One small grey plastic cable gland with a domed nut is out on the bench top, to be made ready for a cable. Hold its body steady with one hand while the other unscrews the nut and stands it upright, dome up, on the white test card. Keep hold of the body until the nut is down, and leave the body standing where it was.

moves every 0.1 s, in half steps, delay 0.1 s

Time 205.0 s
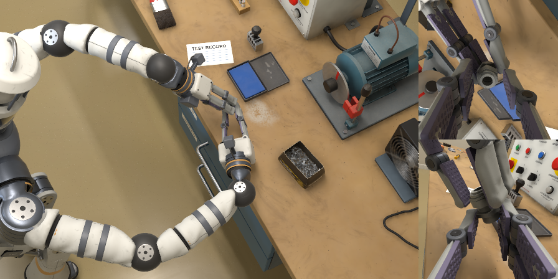C564 R521880451492511599595470511023e468876358 L515872454565576501431559541035e415835478

L500500500569580500500
L500500500559570500500
L500498500535542501500
L500500500514516501500
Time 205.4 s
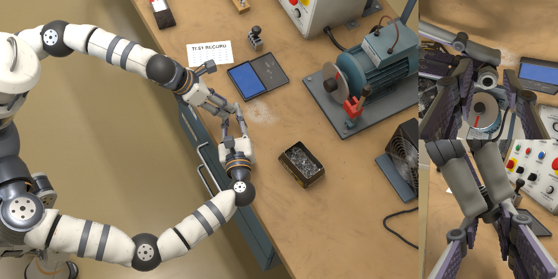C564 R521880451492511599595470511023e468877358 L515872453565576501465528589035e415835478

hold
hold
L500500500500504498500
L502502500502506498478
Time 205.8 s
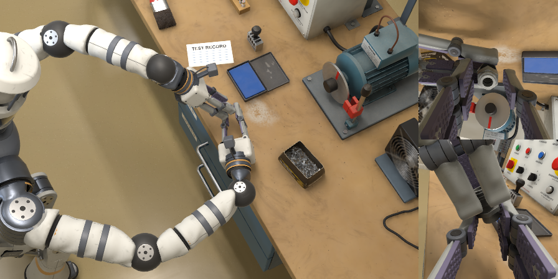C564 R521880451492511599595470511023e468876358 L515872454565576501477518596035e415835478

hold
L500502498
hold
hold
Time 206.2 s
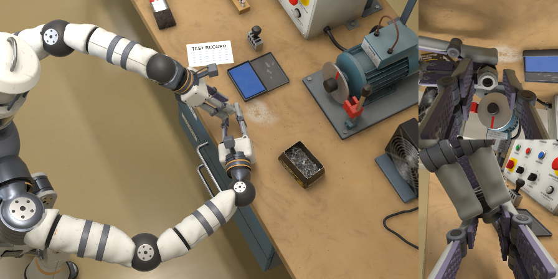C564 R521880451492511599595470511023e468876358 L515872454565576500480517596029e415835479

hold
L500500500498496502500
L500500500479474502500
L500500500457450501500e502506500
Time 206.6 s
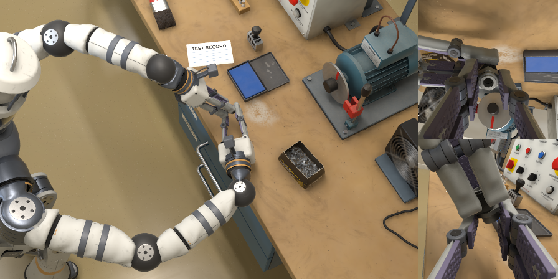C564 R521880451492511599595470511023e468876358 L515872453565576500479518596023e415835478

L500500502441432500500
L500500502433422500500
L498500500431420500500
L498500500431418500500
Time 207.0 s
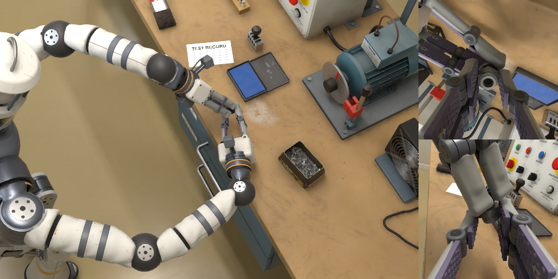C564 R521880452492511599595470511023e468876358 L515872454565576500442549565023e415836478

L500500500431418500500
L500500500431420500500e502500500
L500500500431418500500
L500500502428418501500
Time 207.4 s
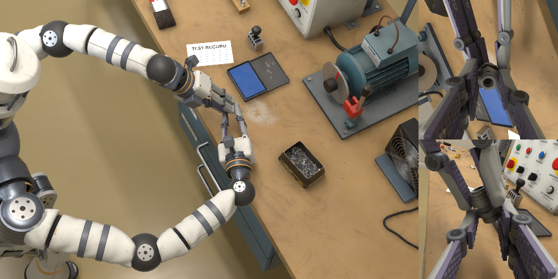C564 R521880452492511599595470511023e468876358 L515872453565576501424565494023e415835478

L500500500431420500500
L498500500431418500500
L498500500431418500500
L498500500431418500500e499498504
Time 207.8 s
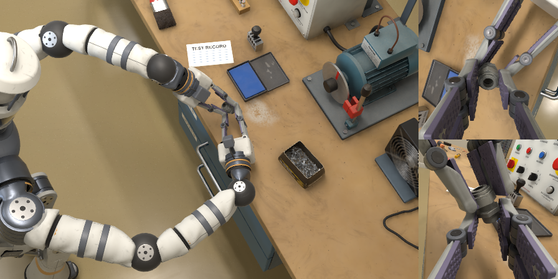C564 R521880452492511599595469511023e468877358 L515872453565576500449544426023e415834477

L500500500431418500500
L500502500431420500500
L498502500431420500500
L498500500431418500500
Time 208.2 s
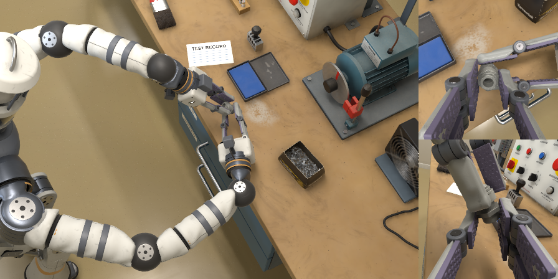C564 R521880451492511599595470511023e468876358 L515872454565576500504497400023e414834477

L498500500431418500500
L498500498433420500500
L498502500431418500500e500496498
L498500498431418500500
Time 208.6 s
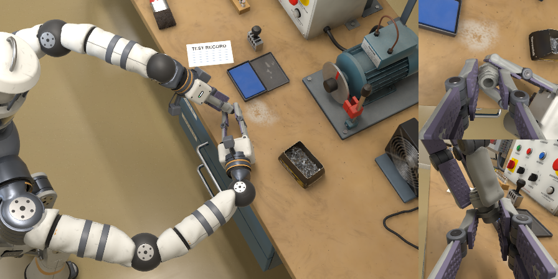C564 R521880451492511599595470511023e468876358 L515872454565576500556453432023e414832476

L500500500431418500500
L500500498431418500500
L498500498431418500500
L498500500433420500500e498496500
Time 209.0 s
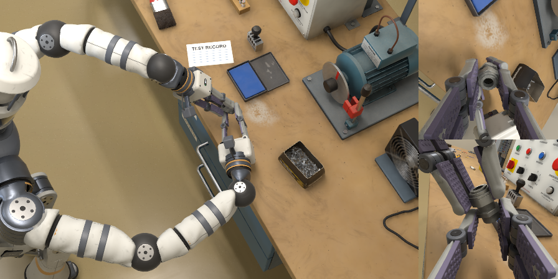C564 R521880451492511599595470511023e468877358 L515872454565576500576435502023e413831475

L498500500436426501500
L500502500443434500512
L500500500467460499500
L500500498488486499500
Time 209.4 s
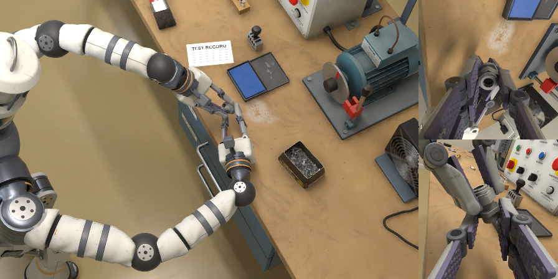C564 R521880451492511599595470511023e468877358 L515872454565576500560449561023e413830475

hold
L500500500500500500500
hold
L500500500504504501500
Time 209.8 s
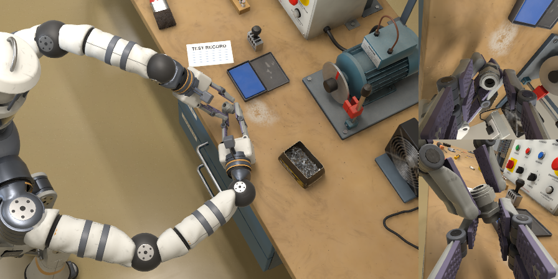C564 R521880451492511599595470511023e468876358 L515872453565576500552455572035e413830475

L500500500524528501500
L500500500547554500500
L500500500564574499500
L500500500572584499500
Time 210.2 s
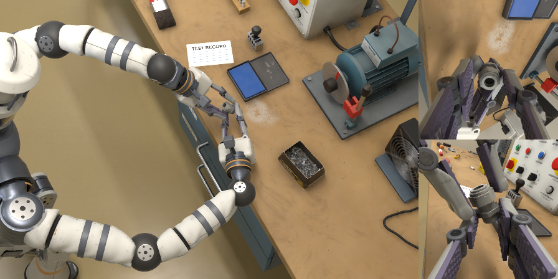C564 R521880451492511599595470511023e468876358 L515872453565576500565445553035e413831475

L500500500574586499500
L500500500576588500500e506510509
L500500500575588502500
L500500502573588501500
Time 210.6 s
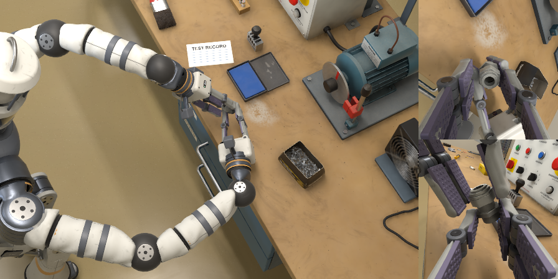C564 R521880451492511599595470511023e468876358 L515872453565576501573437475035e414831476

L500500500574588499500
L500500500576588500500
L500500500576588500500
L500500500576588500500
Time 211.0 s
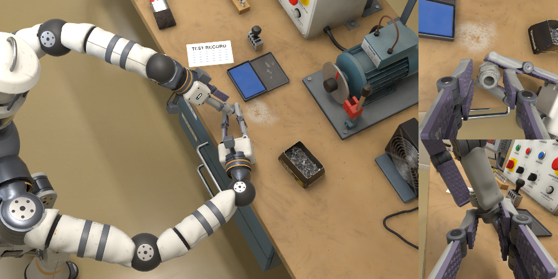C564 R521880451492511599595470511023e468876358 L515872454565576500535470411035e414832477

L500500500574588499500
L500500500575588502500
L500500500576586500500e503508505
L500500500576586500500
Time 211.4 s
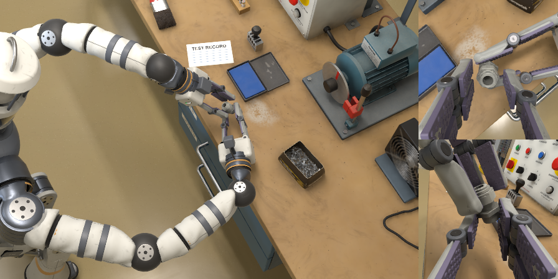C564 R521880451492511599595470511023e468876358 L514872453565576500481516403035e414833477

L500500500574588499500
L500500498574588499500
L500500500576586500500
L500500500576586500500
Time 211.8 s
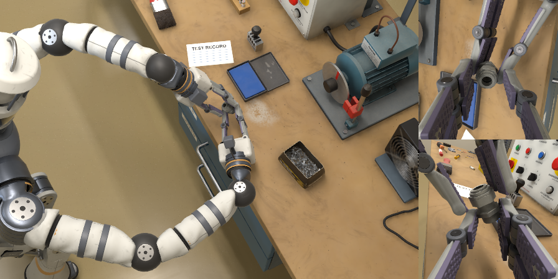C564 R521880451492511599595470511023e468876358 L514872453565576500433557453035e414834478

L500500500573588501500
L500500500575588502500e501510504
L500500500576588500500
L502500500574586499500
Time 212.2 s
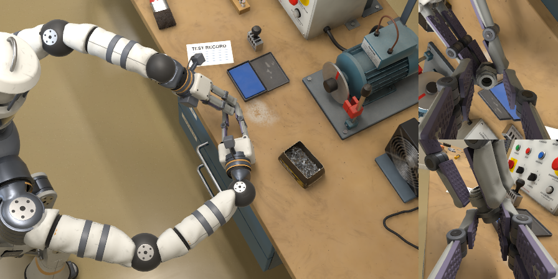C564 R521880451492511599595470511023e468876358 L514872453565576500431558543035e415835478

L502502500567580500500
L500500500559568500500
L500500500537542500500
hold
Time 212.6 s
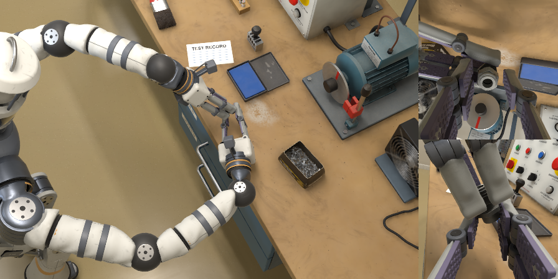C564 R521880451492511599595470511023e468876358 L515872453565576500467528590035e415835479

hold
hold
L500500500500500500478
hold
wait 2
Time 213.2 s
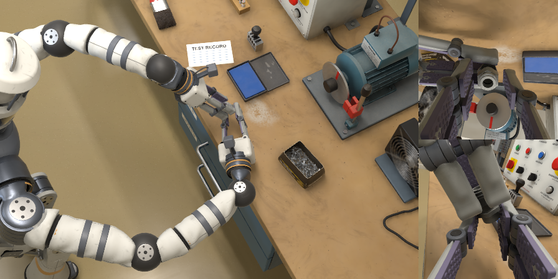C564 R521880451492511599595470511023e468876358 L515872453565576501478518596035e415835478

hold
hold
hold
hold
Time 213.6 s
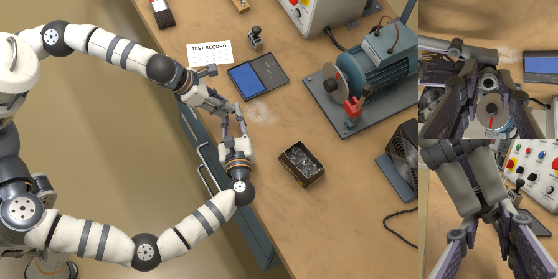C564 R521880451492511599595470511023e468876358 L515872453565576501478518596023e415835479

L500500500488486499500
L500500500467462499500
L500500500447440499500
L500498500436426501500e498504502
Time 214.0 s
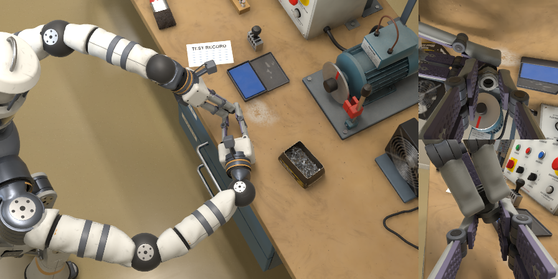C564 R521880452492511599595470511023e468876358 L515872453565576501462532587023e415835478

L500498502433420500500
L500500500431420500500
L500500502431420500500
L500500502431418500500
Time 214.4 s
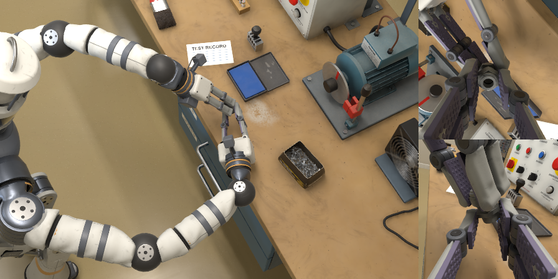C564 R521880452492511599595470511023e468876358 L515872453565576501430560539023e415835478

L500500500429416499500
L498500500431418500500
L498500502431418500500e499500506
L500500502431418500500
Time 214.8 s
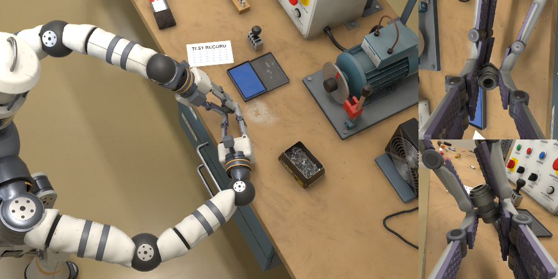C564 R520880452492511599595469511023e468876358 L515872453565576501432558454023e415834477

L500500500431418500500
L500500500429418499500
L498500500431418500500
L498500502431418500500
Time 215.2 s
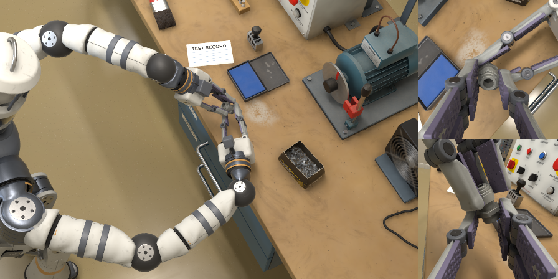C564 R520880452492511599595469511023e468877358 L515872453565576500476520405023e415834477

L498502500433420500500
L498502500431418500500
L498502500431418500500e499498504
L498500500431418500500
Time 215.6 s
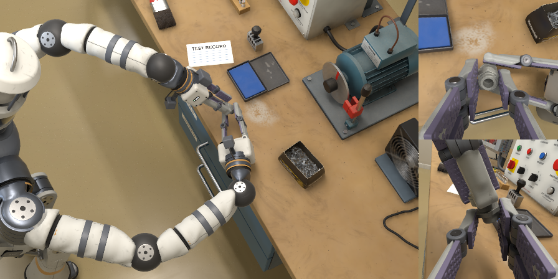C564 R520880451492511599595469511023e468877358 L515872454565576500533472410023e414832477

L498502500431418500500
L498500498431418500500
L498500498430420502500
L498500498430420502500
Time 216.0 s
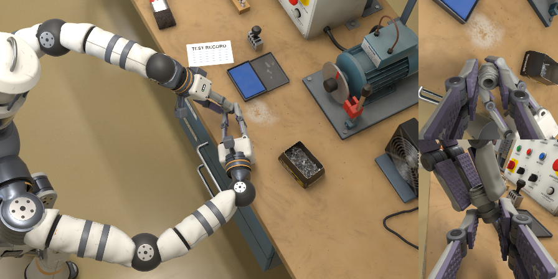C564 R520880451492511599595470511023e468877358 L514872454565576500572439467023e414832477

L498502498431418500500
L498500498431418500500e500496498
L498500500434422500500
L500500500439430499500
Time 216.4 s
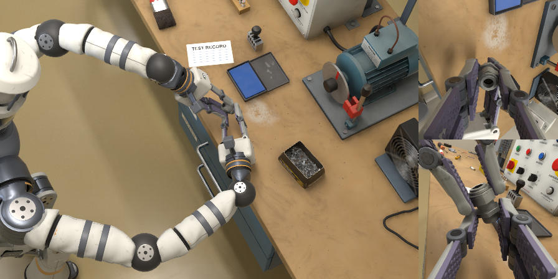C564 R521880451492511599595470511023e468877358 L514872454565576500569441542023e413831476

L500500500455448501512
L498500500478474499500
hold
hold
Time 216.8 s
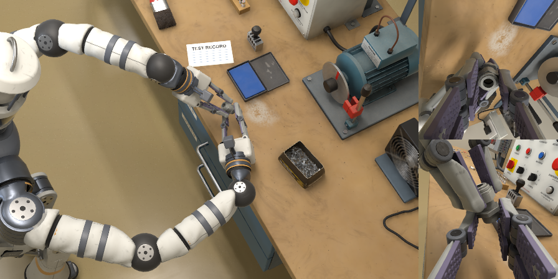C564 R521880451492511599595470511023e468877358 L514872454565576500551456574023e413830475

hold
hold
hold
hold
L502500500514514501500
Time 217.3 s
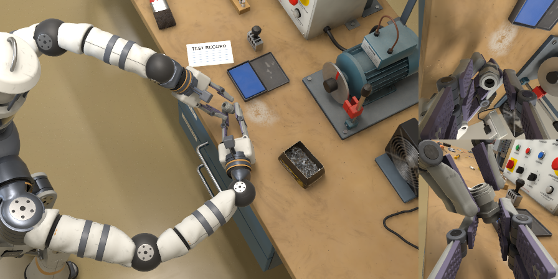C564 R521880451492511599595470511023e468877358 L514872454565576500551456574035e413829475

L500500500536542502500
L500500498555566501500
L500500500567580500500
L500500500572584499500
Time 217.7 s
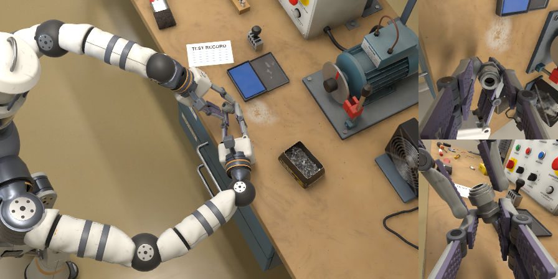C564 R521880451492511599595470511023e468877358 L514872453565576500568443546035e413830475

L500500500576588500500
L500500500576588500500e505508507
L500500500576588500500
L500500500574588499500
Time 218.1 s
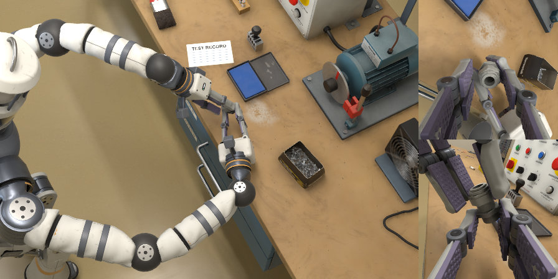C564 R521880451492511599595470511023e468877358 L514872454565576501569441457035e413831476

L500502500573586501500
L500500500575586502500
L500500500576588500500
L500500500574588499500e502506509
